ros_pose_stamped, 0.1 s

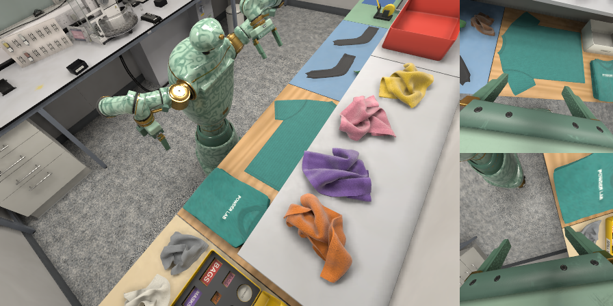R 207 -493 341, 0 0 -100, 99 -17 0, 110. L 386 156 414, 61 -10 -79, -17 -99 -1, 110. Base. Camera 852 -750 1054, -40 40 -82, 82 56 -12
right_pose: {position: {x: 0.2069, y: -0.4928, z: 0.3406}, orientation: {x: -0.764, y: -0.645, z: 0.000, w: 0.003}}
right_gripper: {position: 0.1100}
left_pose: {position: {x: 0.3858, y: 0.1556, z: 0.4137}, orientation: {x: 0.942, y: -0.080, z: 0.326, w: 0.024}}
left_gripper: {position: 0.1100}
base: {forward: 0.0000, left: 0.0000, turn_left: 0.000}

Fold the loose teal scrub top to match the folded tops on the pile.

right_pose: {position: {x: 0.2072, y: -0.4920, z: 0.3410}, orientation: {x: -0.764, y: -0.645, z: 0.001, w: 0.003}}
left_pose: {position: {x: 0.3862, y: 0.1566, z: 0.4135}, orientation: {x: 0.942, y: -0.080, z: 0.326, w: 0.025}}
base: {forward: -0.0452, left: -0.0011, turn_left: -0.023}
